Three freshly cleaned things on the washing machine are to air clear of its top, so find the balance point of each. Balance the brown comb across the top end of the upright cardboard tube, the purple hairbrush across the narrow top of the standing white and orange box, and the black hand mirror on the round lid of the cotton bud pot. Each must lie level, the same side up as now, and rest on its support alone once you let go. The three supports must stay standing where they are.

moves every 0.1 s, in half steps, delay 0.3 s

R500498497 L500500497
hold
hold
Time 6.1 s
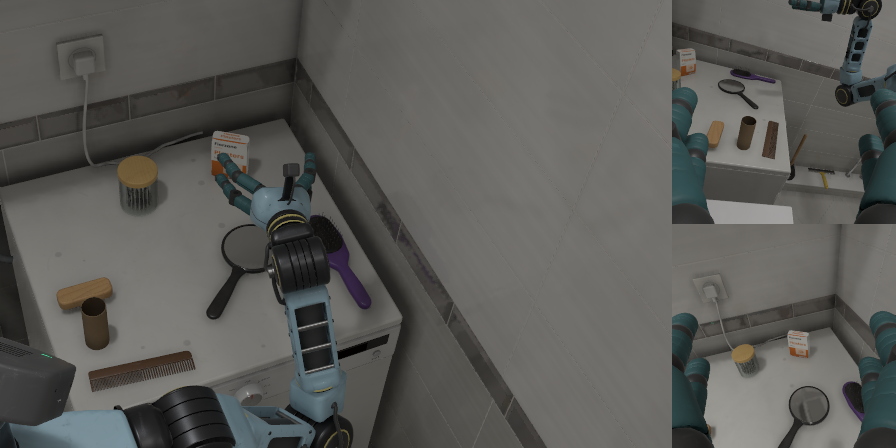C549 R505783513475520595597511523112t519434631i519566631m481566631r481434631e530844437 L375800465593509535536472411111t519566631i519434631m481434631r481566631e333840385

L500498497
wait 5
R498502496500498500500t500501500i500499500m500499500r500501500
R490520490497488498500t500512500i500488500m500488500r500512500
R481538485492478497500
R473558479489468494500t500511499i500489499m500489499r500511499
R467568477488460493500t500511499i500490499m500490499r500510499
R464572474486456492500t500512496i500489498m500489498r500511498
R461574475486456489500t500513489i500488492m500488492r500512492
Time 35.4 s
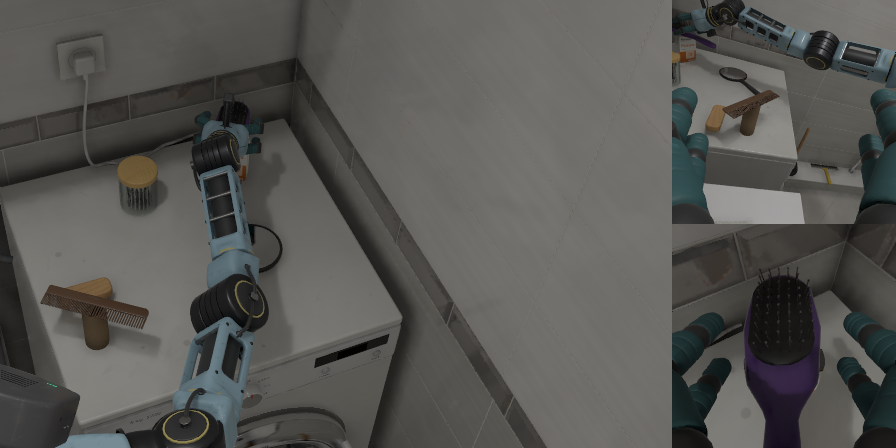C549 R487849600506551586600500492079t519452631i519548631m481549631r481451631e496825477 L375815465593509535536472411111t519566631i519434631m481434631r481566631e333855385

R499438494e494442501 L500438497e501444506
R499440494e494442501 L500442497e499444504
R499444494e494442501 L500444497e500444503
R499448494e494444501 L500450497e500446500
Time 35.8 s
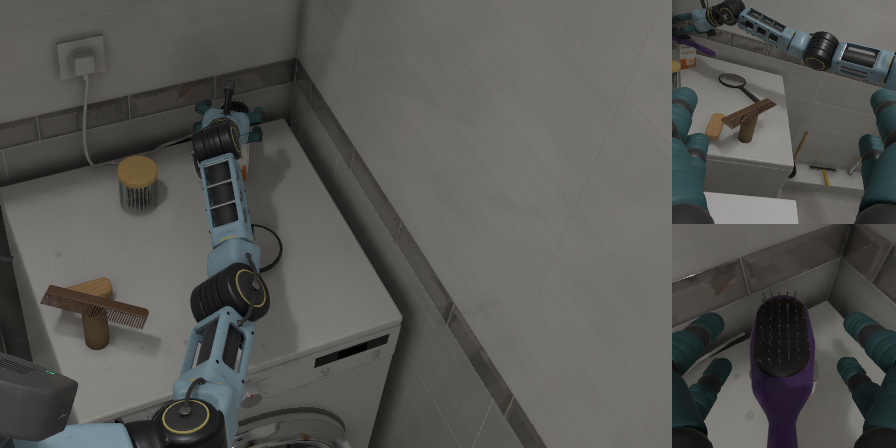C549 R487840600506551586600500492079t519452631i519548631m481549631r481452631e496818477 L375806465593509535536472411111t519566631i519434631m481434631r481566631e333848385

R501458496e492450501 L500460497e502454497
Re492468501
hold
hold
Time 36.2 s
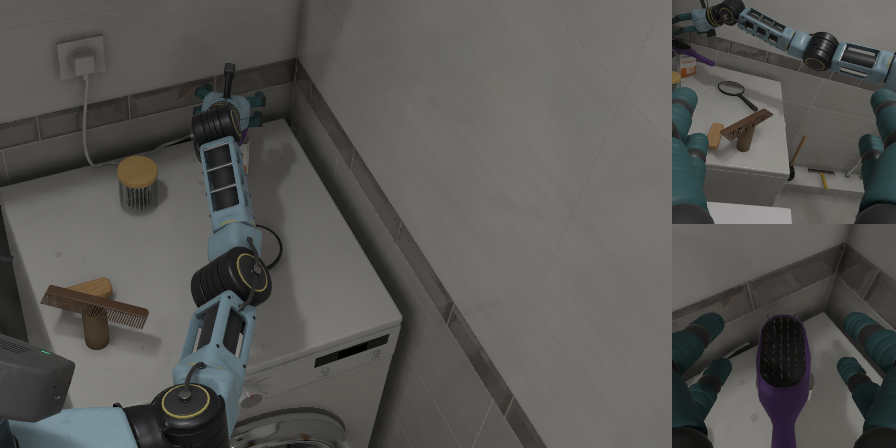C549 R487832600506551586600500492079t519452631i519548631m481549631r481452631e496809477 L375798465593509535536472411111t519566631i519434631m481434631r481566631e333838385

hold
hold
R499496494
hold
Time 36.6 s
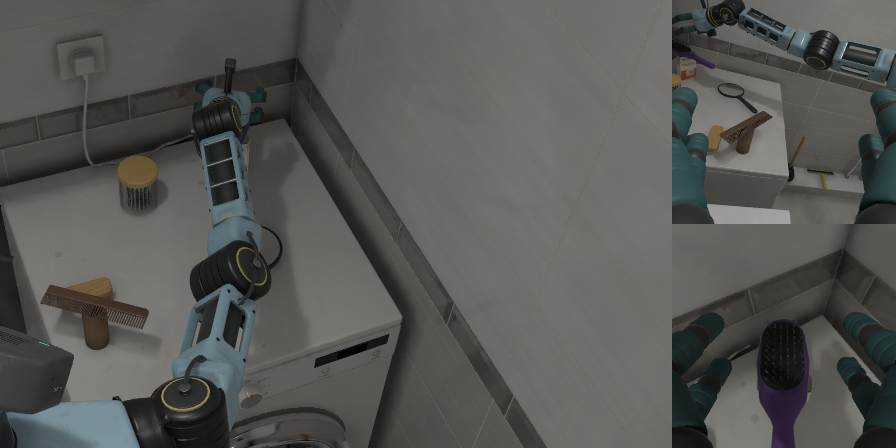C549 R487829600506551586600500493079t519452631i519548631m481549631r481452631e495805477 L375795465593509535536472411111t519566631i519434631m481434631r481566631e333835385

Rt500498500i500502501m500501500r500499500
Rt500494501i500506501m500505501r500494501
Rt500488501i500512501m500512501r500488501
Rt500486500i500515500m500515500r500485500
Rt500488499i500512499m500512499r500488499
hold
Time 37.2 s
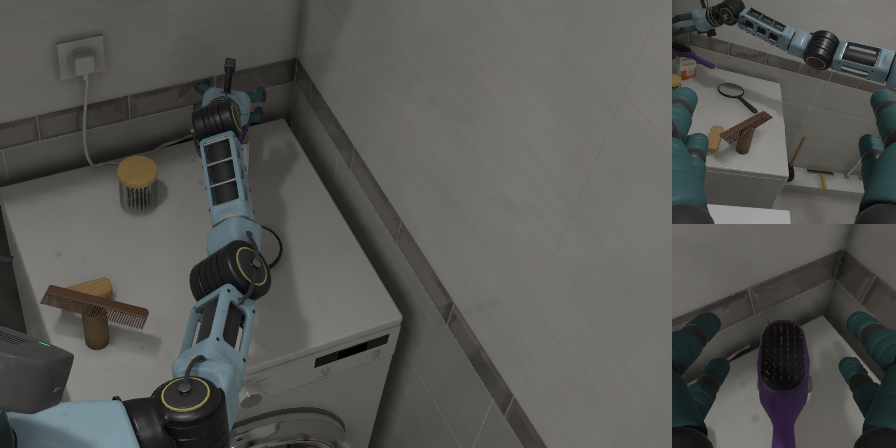C549 R487829600506551586600500493088t519448632i519552631m481552632r481448632e495805477 L375795465593509535536472411111t519566631i519434631m481434631r481566631e333835385

Ri500503500
hold
Rt500501500i500499500m500499500r500501500
R499504482496502499500t500513500i500488500m500488500r500512500
R501514460487504500500r500512500e540514491
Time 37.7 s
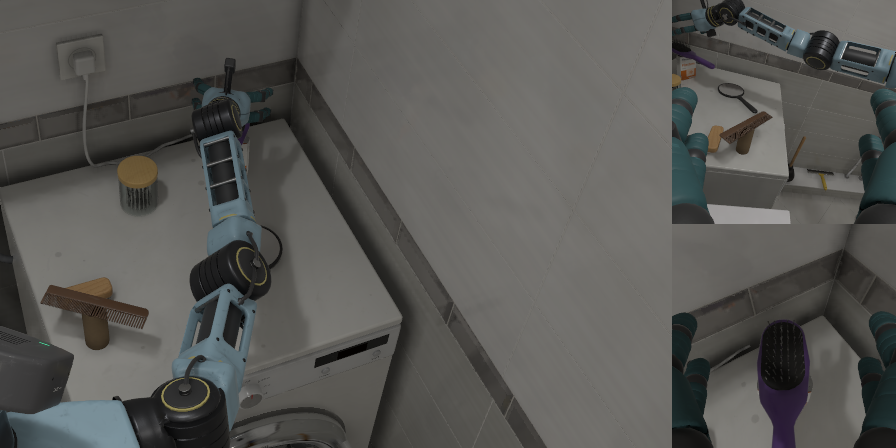C549 R487829600506551586600500493112t519434631i519566631m481565631r481434631e495805477 L375795465593509535536472411111t519566631i519434631m481434631r481566631e333835385

R500528432478506503500t500511500i500489500m500489500r500511500e566520483
R501544407466508504500t500511500i500489500m500489500r500511500e574518477
R502554390459510506500t500512496i500489499m500489498r500511498e571518474
R501558382455512506500t500511491i500489494m500489493r500511494
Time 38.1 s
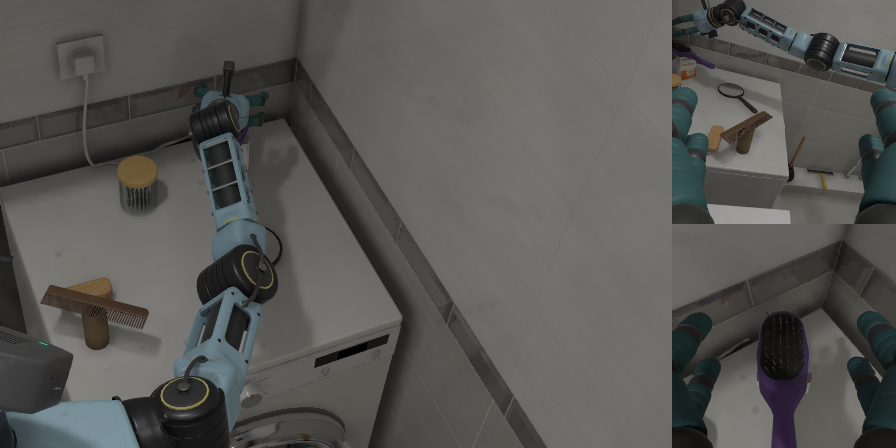C549 R487830597508554584600500491094t519445631i519556631m481555631r481444631e498807476 L375795465593509535536472411111t519566631i519434631m481434631r481566631e333835385

R501558379454512507500t500517483i500488488m500487487r500513487
R500558380454512507500t500514485i500484483m500484483r500516483
R501558382454512510500t501511488i500486485m500487485r500513485
R502558380454512510500t501503496i500490489m500491490r500509490
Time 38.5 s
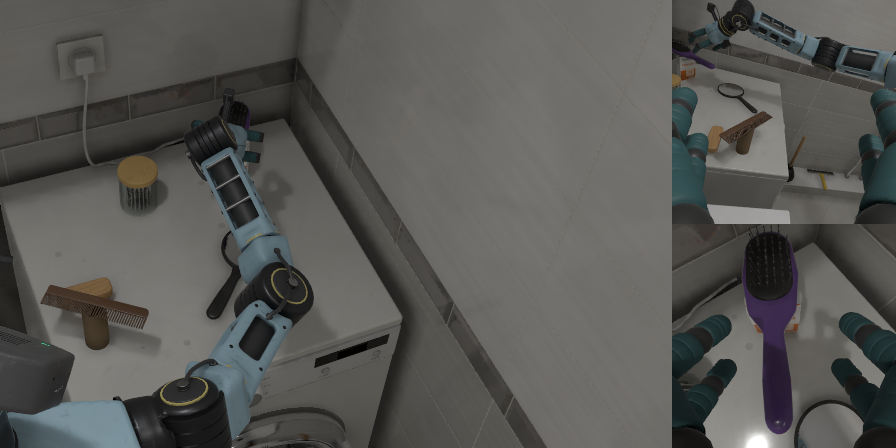C549 R488840579510572569599500485066t519460625i519543628m481542628r481457628e512810472 L375795465593509535536472411111t519566631i519434631m481434631r481566631e333835385

R502558380454512510500t500502498i500497496m500497496r500503496
R502560380453512511500i500498497m500498498r500502498
R501560382453512511500t500503498i500498499m500497499r500503499
R501562382453512514500t500506497i500491497m500491497r500509497
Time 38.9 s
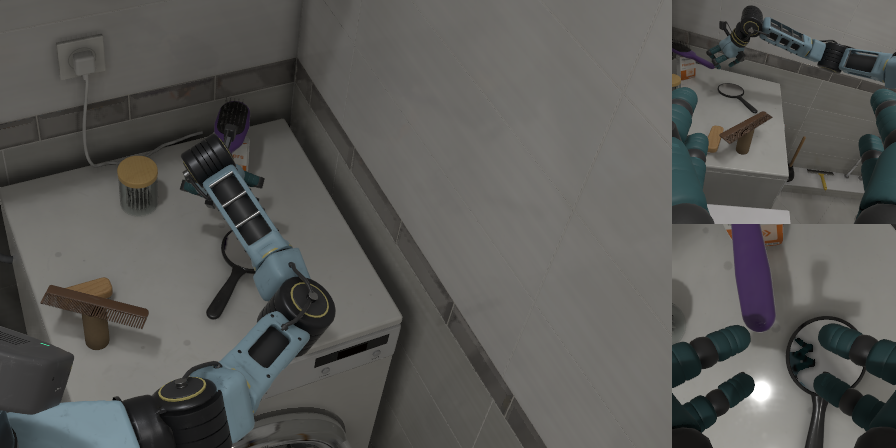C549 R488850559511587548598500478038t519473611i519527612m481527612r481473612e520812467 L375795465593509535536472411111t519566631i519434631m481434631r481566631e333835385

R502564384455512513500t500502499i500497499m500497499r500504499
R503566388456512514500t500498501i500502500m500502500r500498500
R502564403462510513500m500505501
R502560426471508511500
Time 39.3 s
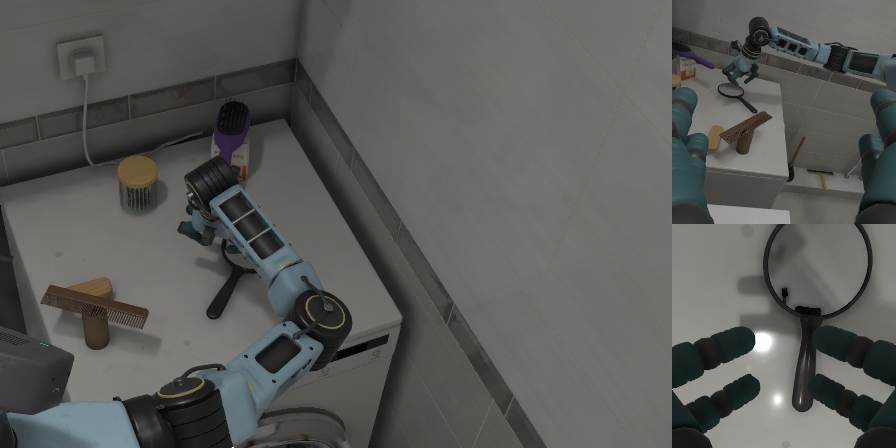C549 R488862538507597523596500471029t519478609i519522610m481522610r481478610e527813462 L375795465593509535536472411111t519566631i519434631m481434631r481566631e333835385

R501544453481506508500
R500526474
hold
hold
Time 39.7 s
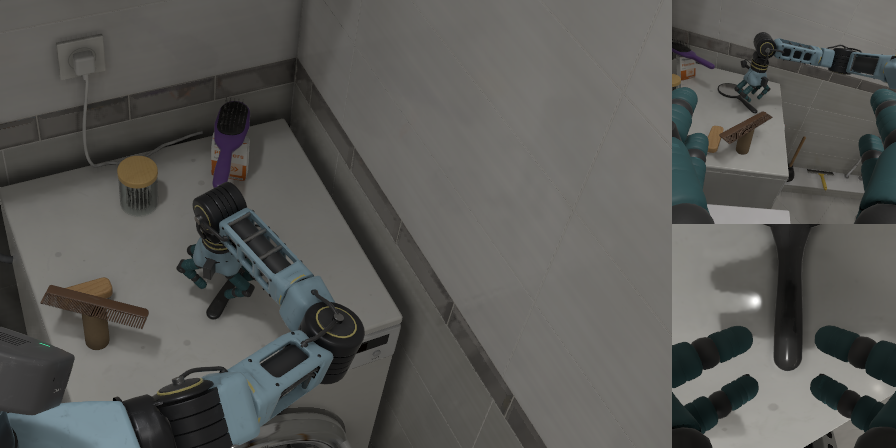C549 R489872523501600503594500466035t519475610i519526610m481525610r481475610e532814458 L375795465593509535536472411111t519566631i519434631m481434631r481566631e333835385

R500498497498500499500
hold
hold
hold
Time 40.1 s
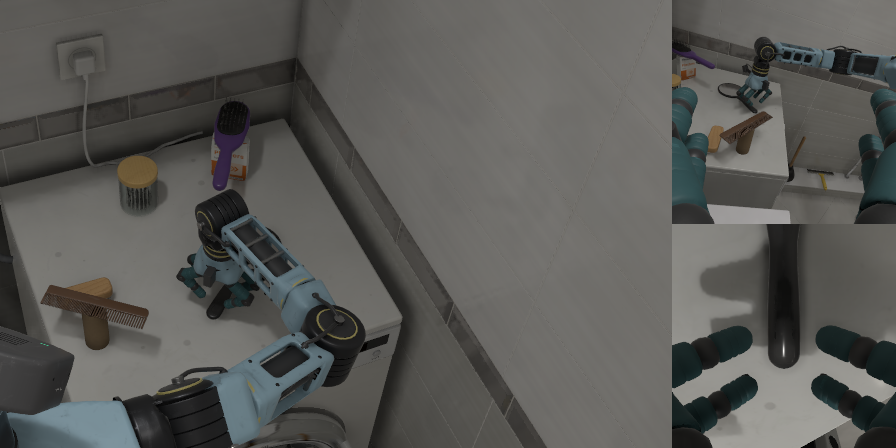C549 R489875521500600500594500465035t519475610i519526610m481526610r481474610e532815457 L375795465593509535536472411111t519566631i519434631m481434631r481566631e333835385

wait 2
R500498500
hold
R500498500
R500498500
hold
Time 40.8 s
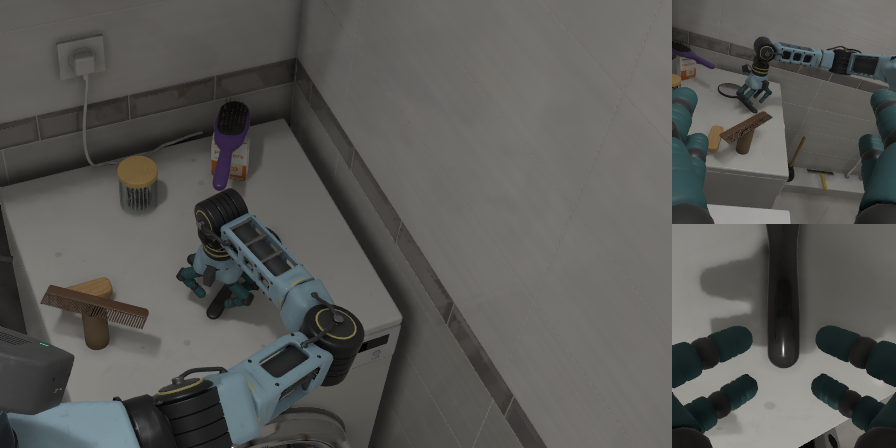C549 R489875521500600500594500465035t519475610i519526610m481526610r481474610e532815458 L375795465593509535536472411111t519566631i519434631m481434631r481566631e333835385

hold
R500502497
R500514497
R500530497
R500538497502500501500
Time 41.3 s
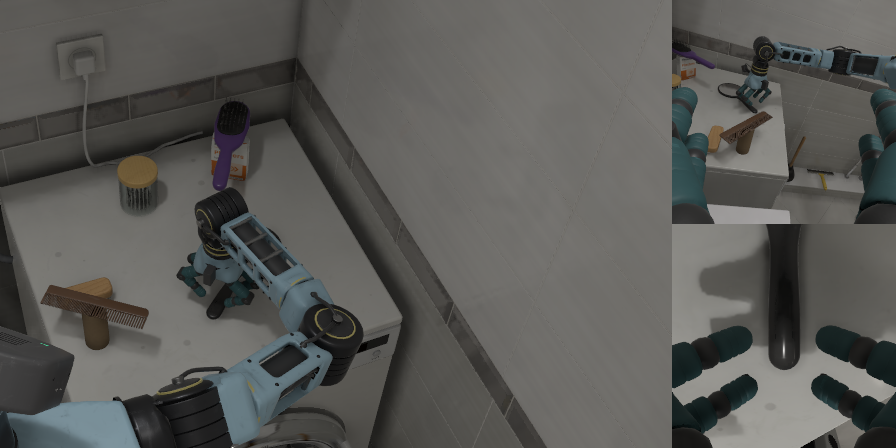C549 R489875521500600500594500465035t519475610i519526610m481526610r481474610e531815458 L375795465593509535536472411111t519566631i519434631m481434631r481566631e333835385

R500540497
R500532497
R500524497t500503499i500496499m500496499r500503499
R500514497
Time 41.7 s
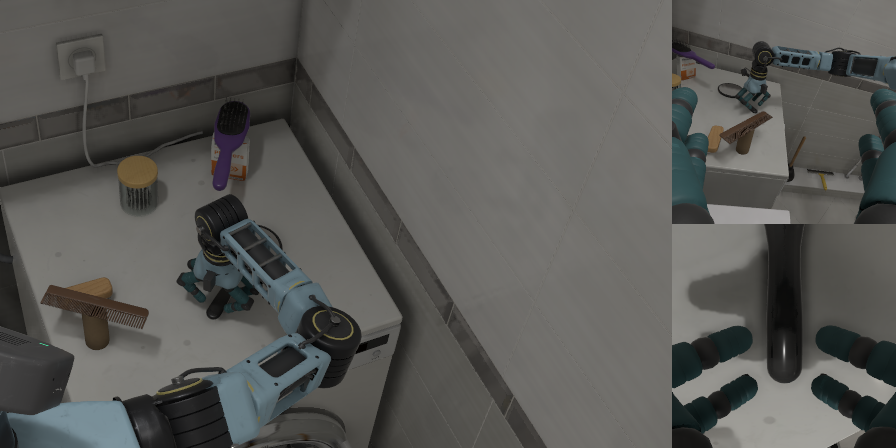C549 R489880522500600500594500465035t519475610i519526610m481526610r481474610e531816458 L375795465593509535536472411111t519566631i519434631m481434631r481566631e333835385

R500508497r500503499
R500504497t500506499i500494499m500494499r500506499
R500504497
Rt500505500i500495500m500495500r500505500
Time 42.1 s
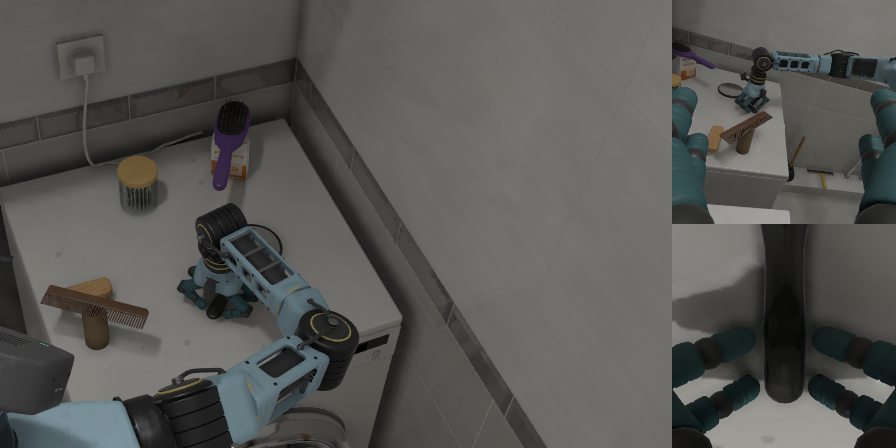C549 R489884521500600500594500465030t519477610i519523610m481523610r481477610e530818457 L375795465593509535536472411111t519566631i519434631m481434631r481566631e333835385

Rt500501500i500499500m500499500r500501500
Rt500505497i500492495m500491495r500509495
Rt500510492i500484488m500483488r500517488
Rt500514489i500479482m500478482r500522482
Ri500480484m500480483
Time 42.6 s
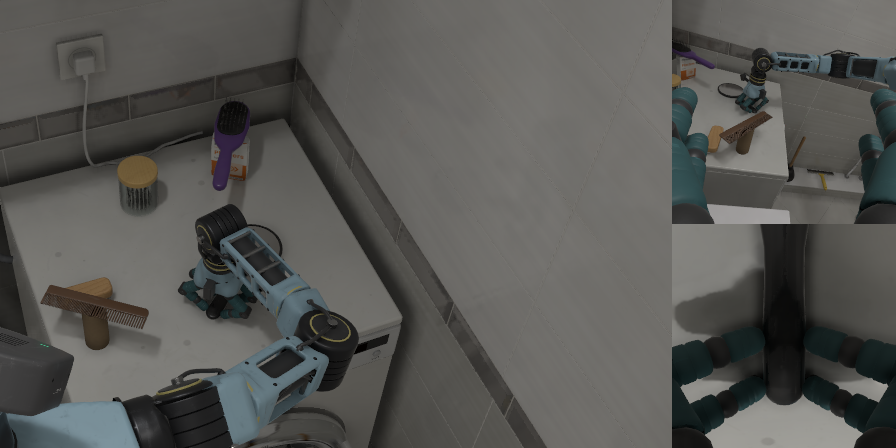C549 R489884521500600500594500465021t519482609i519519609m481520609r481480609e530818457 L375795465593509535536472411111t519566631i519434631m481434631r481566631e333835385

Ri500481485r500520484
Rt500510493i500484488m500483487r500517487
Ri500484487
Rt500511492i500483486m500483486r500517486
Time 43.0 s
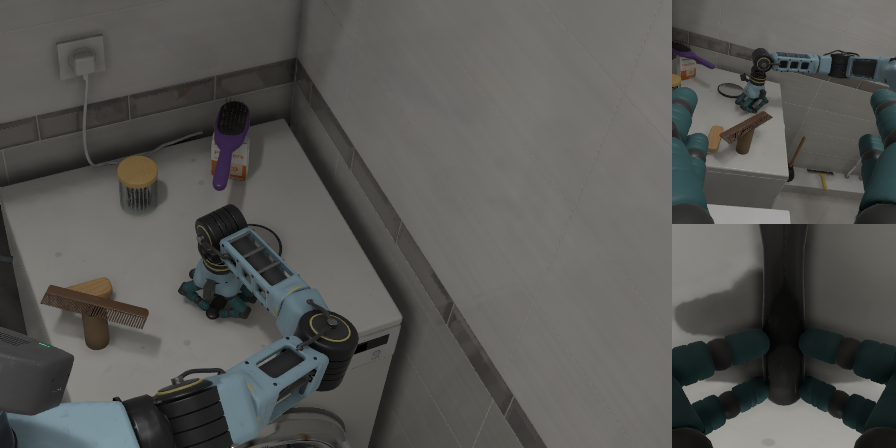C549 R489884522500600501594501465014t519485606i519515607m481516607r481484607e530818457 L375795465593509535536472411111t519566631i519434631m481434631r481566631e333835385

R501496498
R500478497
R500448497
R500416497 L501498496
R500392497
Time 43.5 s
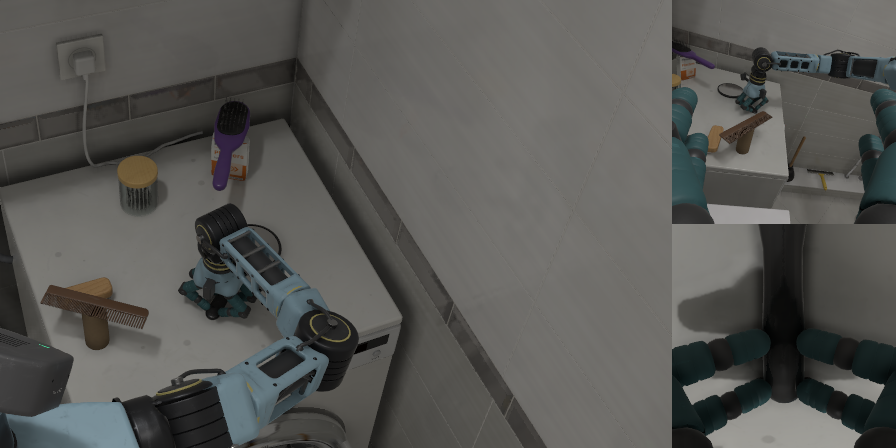C549 R489884521500600500594500465014t519485607i519515607m481516607r481484607e530818457 L375795465593509535536472411111t519566631i519434631m481434631r481566631e333835385

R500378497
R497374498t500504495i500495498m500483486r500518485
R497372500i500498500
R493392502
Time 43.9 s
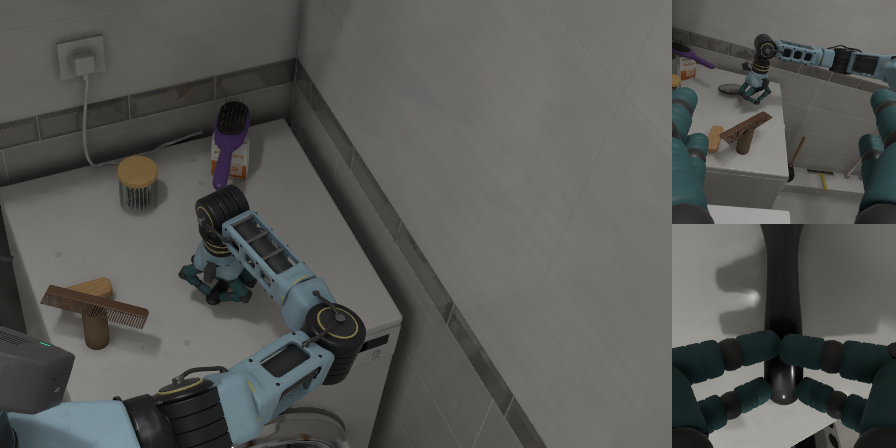C549 R489870521500600501594501465000t519492605i519503599m481516607r481484607e532814458 L376795465593509535536472411111t519566631i519434631m481434631r481566631e333835385

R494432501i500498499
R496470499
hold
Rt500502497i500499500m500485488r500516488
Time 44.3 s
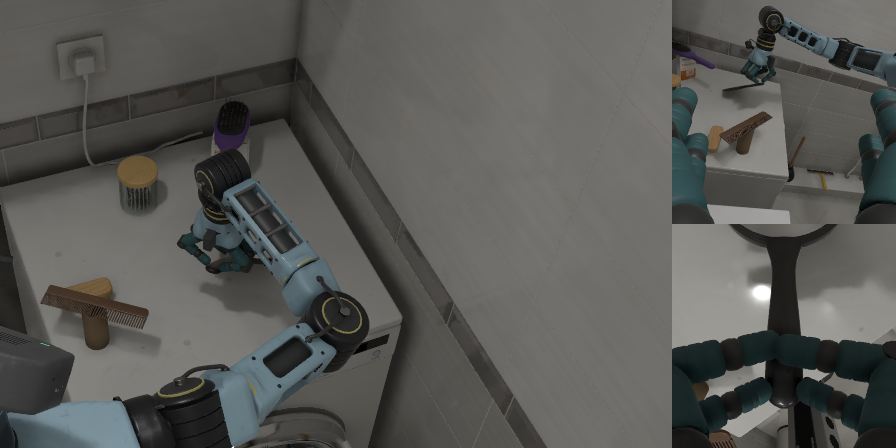C549 R488850522500600501594501465000t519492605i519503600m481516607r481484607e532809459 L375795465593509535536472411111t519566631i519434631m481434631r481566631e333835385

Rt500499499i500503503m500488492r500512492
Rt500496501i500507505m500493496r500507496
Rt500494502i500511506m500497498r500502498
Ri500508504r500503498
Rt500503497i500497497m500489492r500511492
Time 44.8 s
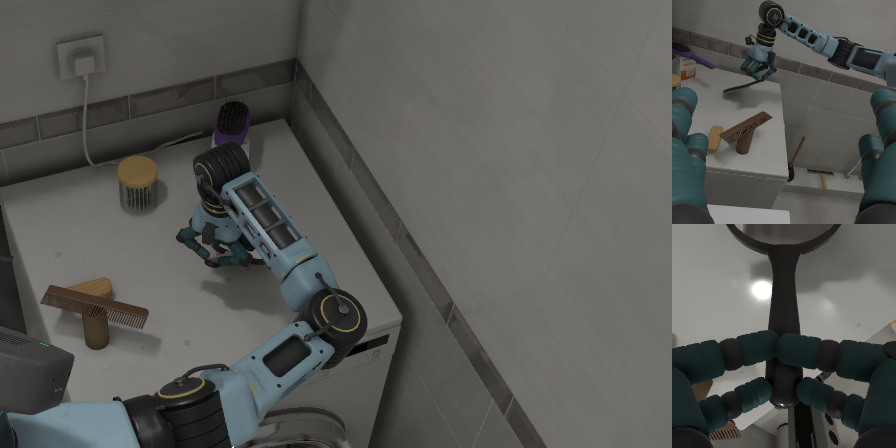C549 R488848522500600500594500465000t519490605i519504601m481516607r481484607e531808460 L375795465593509535536472411111t519566631i519434631m481434631r481566631e333835385

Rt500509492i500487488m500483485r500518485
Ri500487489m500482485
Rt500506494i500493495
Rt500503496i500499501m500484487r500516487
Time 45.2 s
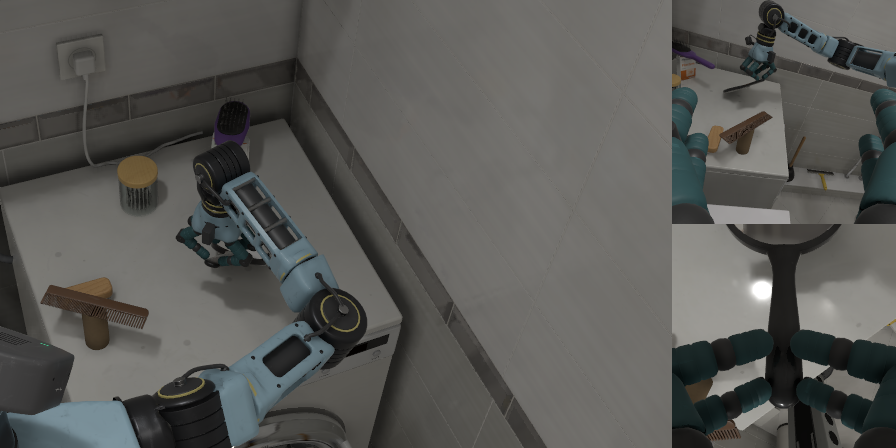C549 R488848522500600500594500465006t519488606i519509604m481516607r481484607e531808460 L375795465593509535536472411111t519566631i519434631m481434631r481566631e333835385

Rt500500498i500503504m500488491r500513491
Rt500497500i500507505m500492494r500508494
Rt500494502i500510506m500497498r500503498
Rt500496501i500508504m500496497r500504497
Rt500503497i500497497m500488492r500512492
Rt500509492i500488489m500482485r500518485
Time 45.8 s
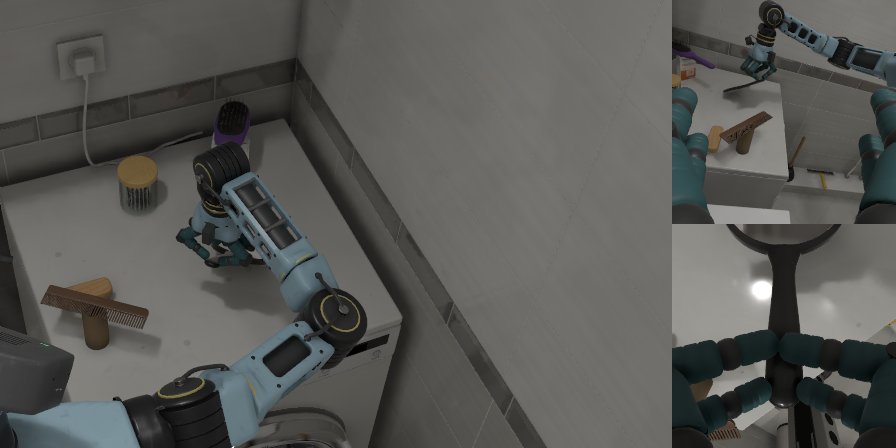C549 R488848522500600500594500465002t519489606i519507603m481516607r481484607e531808460 L375795465593509535536472411111t519566631i519434631m481434631r481566631e333835385

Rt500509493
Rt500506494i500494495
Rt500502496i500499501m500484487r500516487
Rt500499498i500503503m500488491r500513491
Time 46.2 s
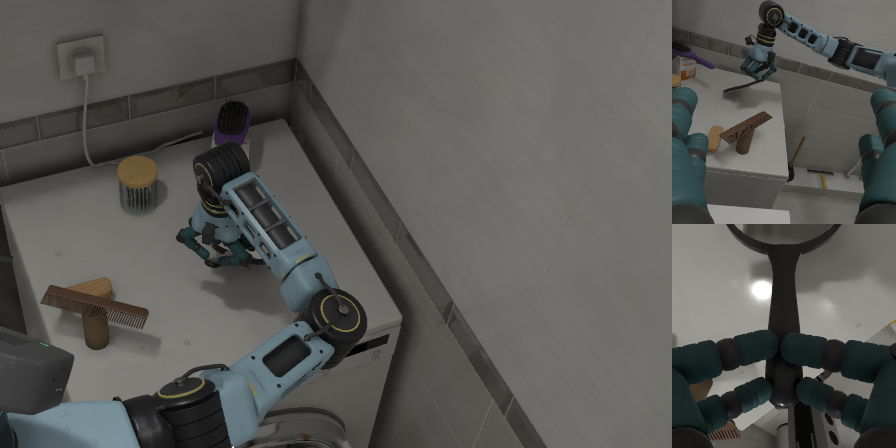C549 R488848522500600500594500465000t519491605i519504600m481516607r481484607e531808460 L375795465593509535536472411111t519566631i519434631m481434631r481566631e333835385

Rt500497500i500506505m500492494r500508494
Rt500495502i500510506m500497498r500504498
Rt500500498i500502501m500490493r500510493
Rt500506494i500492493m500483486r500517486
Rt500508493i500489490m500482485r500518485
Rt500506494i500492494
